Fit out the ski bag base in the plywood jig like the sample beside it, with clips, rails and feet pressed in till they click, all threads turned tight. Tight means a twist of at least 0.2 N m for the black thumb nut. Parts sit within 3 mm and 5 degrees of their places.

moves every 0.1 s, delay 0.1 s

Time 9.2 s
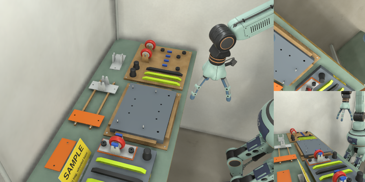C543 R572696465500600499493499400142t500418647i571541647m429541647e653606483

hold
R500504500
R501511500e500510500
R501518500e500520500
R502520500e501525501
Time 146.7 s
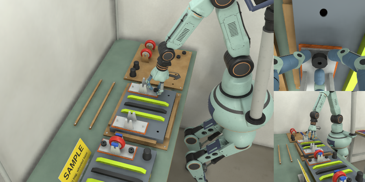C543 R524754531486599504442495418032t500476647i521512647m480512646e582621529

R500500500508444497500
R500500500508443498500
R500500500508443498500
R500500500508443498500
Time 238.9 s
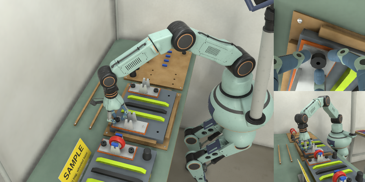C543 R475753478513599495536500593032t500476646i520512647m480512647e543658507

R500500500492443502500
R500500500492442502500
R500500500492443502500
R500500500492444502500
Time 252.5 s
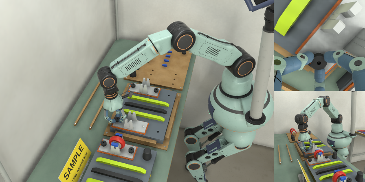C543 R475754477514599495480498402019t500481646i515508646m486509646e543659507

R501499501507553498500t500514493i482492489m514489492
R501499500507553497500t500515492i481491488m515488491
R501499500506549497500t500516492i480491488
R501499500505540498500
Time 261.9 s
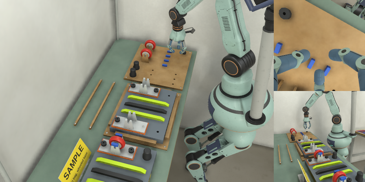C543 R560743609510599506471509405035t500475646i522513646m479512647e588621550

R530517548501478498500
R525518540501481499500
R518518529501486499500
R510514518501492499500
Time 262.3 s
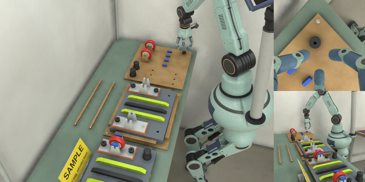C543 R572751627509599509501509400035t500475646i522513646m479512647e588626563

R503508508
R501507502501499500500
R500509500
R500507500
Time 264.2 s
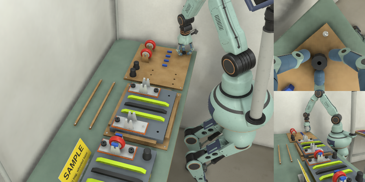C543 R574763630509599510506510401034t500475646i522513646m479512646e584632573

Rt500504500i496498500m503498500
Rt500504500i496498500m504498500
Rt500504500i496498500
Rt500504500i496497500m504498500
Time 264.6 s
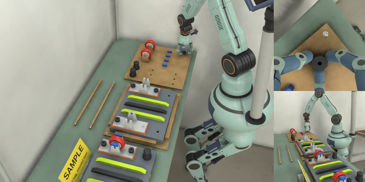C543 R574763630509599510506510401024t500480646i517510647m483510646e584632573

Rt500502499i496498498m503498499
Rt500508496i489494494m511494494
Rt500514493i482490489m518490489
Rt500515492i481489488m519489488
hold
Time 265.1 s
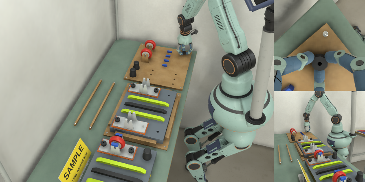C543 R574763630509599510506510401020t500482646i516509646m485509646e584632573

R500496500t500514493
R500493500
R500493499m519490489
R498493496500499500500
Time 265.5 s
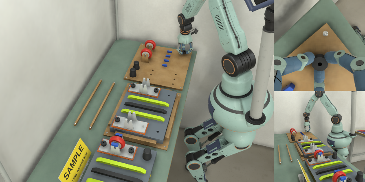C543 R574762630509599510506510401019t500483645i515509646m485508646e585632572

R494490485500496500500
R489487472499492500500
R483485459500487499500
R478485448500483499500
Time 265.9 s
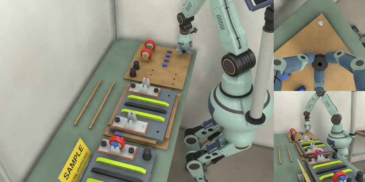C543 R571757624508599511512510401019t500483645i515509646m485509646e586628566

R476487443499481500500
R476489442499480500500
R476490443499478500500
R474491443499477500500
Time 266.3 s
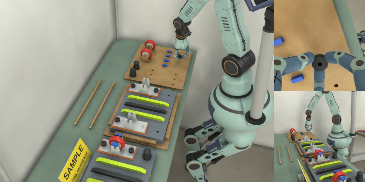C543 R561752600506599513539510408019t500483645i515509646m485509646e588621549

R471492445499476500500
R468493448499475501500
R467493447498475501500
R471494446498475500500
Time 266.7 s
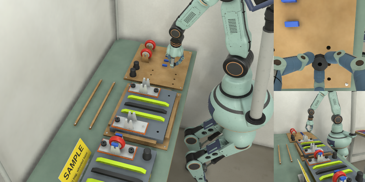C543 R549748576501599515569510429019t500483645i515509646m485509646e592617537

R475495443499475500500
R478495441499475500500
R483495440499474500500
R485495439499474500500
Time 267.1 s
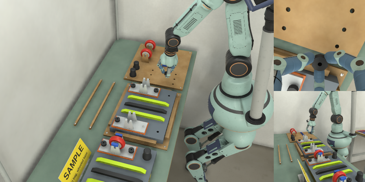C543 R538745551496599514591509459019t500483645i515509646m485509646e594617532

R482496440498476500500
R478497442498477500500
R476497442499478500500
R474497441499478500500
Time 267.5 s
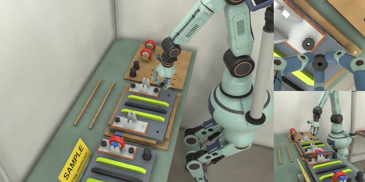C543 R530743525492599512599509494019t500483645i515509646m485509646e593617528

R474499440498480500500
R474500441498481500500
R475500441499482500500
R475501441499483500500
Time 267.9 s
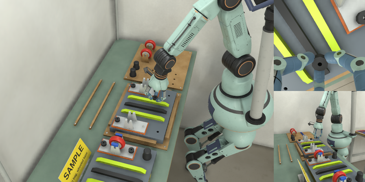C543 R519742500489599508596509525019t500483645i515509646m485509646e584621521

R475504441499484501500
R476507445499486501500
R483509462499491500500
R490508480499495500500
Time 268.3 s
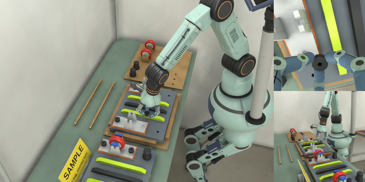C543 R509743474487599505588509547019t500483645i515509646m485509646e573628510

R495506491
R499504497
R500507500t500513494m520491489
R500511500
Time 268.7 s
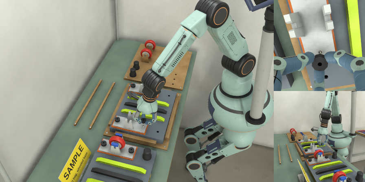C543 R507746469487599504586509551019t500483645i515509646m485509646e570631506

R500508500
hold
hold
R500500500
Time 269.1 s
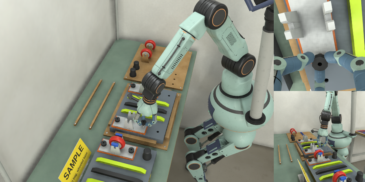C543 R507749469487599504586509551019t500483645i516508646m485509646e569632506

R498502500499500498500
R497503500498500497500i481491489m519489488
R498504500498500498500
R500504501
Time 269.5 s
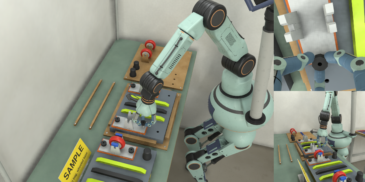C543 R506750469489599502586508551019t500483645i515509646m485509646e568632506

R501505501
R501505500
R500505500
R500504500
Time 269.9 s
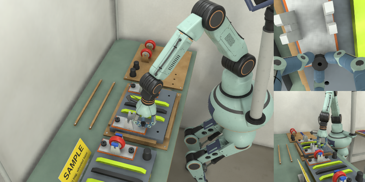C543 R506752469490599502586508551019t500483645i515509646m485508645e567633505

R500500500
hold
hold
hold
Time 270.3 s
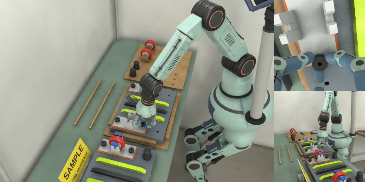C543 R506752469490599502586508551019t500483646i515509646m485508645e567633505

Rm520491489
hold
hold
R499500500
R499501499
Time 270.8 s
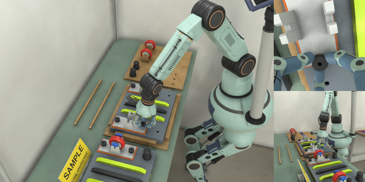C543 R506752469490599502586508551019t500483646i515509646m485509646e567633505

hold
R500502499
R501502500
R501502500
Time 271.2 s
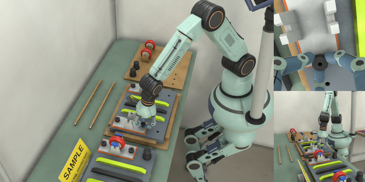C543 R506753468490599502586508551019t500483645i515509646m485509646e566634505

R501501501
R500501502
R500501502
R499502502
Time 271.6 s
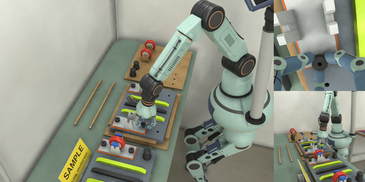C543 R506753469489599502586508551019t500483646i515509646m485509646e566634505

R498502501
hold
R498502500i483490490
R498502499
